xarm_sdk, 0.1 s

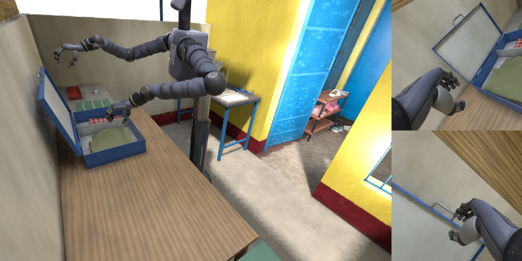R 722 -54 525, 53 12 -84, 82 19 54, 34, tips 15 22 124, 21 71 126, 4 72 125, -12 72 122, -28 74 109. L 475 311 332, 29 -10 -95, -90 31 -30, 40, tips 15 -20 124, 21 -74 126, 4 -74 126, -13 -75 122, -28 -77 110. Base. Camera 434 1221 806, -33 -79 -52, -94 35 7
right.set_servo_cartesian([721.6, -53.9, 524.8, 147.3, 0.1, 103.1])
right.set_gripper_position(305)
right.move_thumb(14.6, 22.3, 124.2)
right.move_index(21.2, 71.4, 125.6)
right.move_middle(4.0, 72.0, 125.3)
right.move_ring(-12.4, 72.0, 121.9)
right.move_little(-27.9, 74.1, 109.1)
left.set_servo_cartesian([474.7, 310.9, 332.4, -162.3, -0.1, -109.0])
left.set_gripper_position(351)
left.move_thumb(14.9, -19.7, 124.5)
left.move_index(21.4, -74.3, 125.5)
left.move_middle(4.0, -74.3, 125.5)
left.move_ring(-12.9, -74.7, 121.6)
left.move_little(-27.9, -76.6, 109.6)
base.move(0.0, 0.0, 0.0)

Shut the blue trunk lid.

right.set_servo_cartesian([740.1, -39.2, 534.2, 143.7, 0.2, 102.6])
right.set_gripper_position(314)
right.move_thumb(14.6, 21.3, 124.2)
right.move_index(21.2, 72.4, 125.6)
right.move_middle(4.0, 72.1, 125.3)
right.move_ring(-12.4, 73.0, 121.9)
right.move_little(-27.9, 75.1, 109.1)
left.set_servo_cartesian([474.6, 310.7, 332.6, -162.3, -0.2, -109.0])
left.set_gripper_position(353)
left.move_thumb(15.2, -20.2, 124.5)
left.move_index(21.3, -74.3, 125.5)
left.move_middle(4.1, -74.4, 125.5)
left.move_ring(-12.8, -74.8, 121.6)
left.move_little(-27.8, -76.8, 109.6)
